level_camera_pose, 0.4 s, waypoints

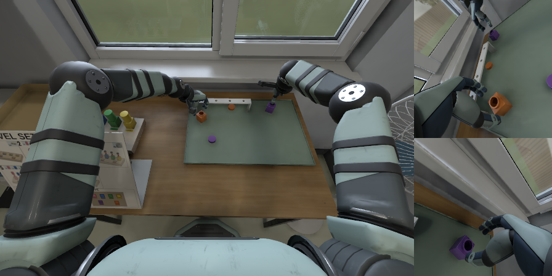R 314 548 569, 0 100 1, 48 -1 88, 50, tips 13 8 105, 20 71 106, 6 71 106, -8 34 56. L -33 556 502, 0 100 0, -71 0 -71, 50, tips 12 -7 105, 20 -71 105, 6 -70 105, -9 -34 55. Base. Head 0 57. Camera 1398, 0 84 54, 100 0 0
R579637392500600501548499588050t500500500i500500500m500500500r500500500 L492639376500600500429500429050t500500500i500500500m500500500r500500500 B500500500 E500500

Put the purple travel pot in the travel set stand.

R579646391500600501548499588043t500505500i500496500m500495500r500500499 L493646377500600500429500429044t500496500i500505500m500505500 B500501500
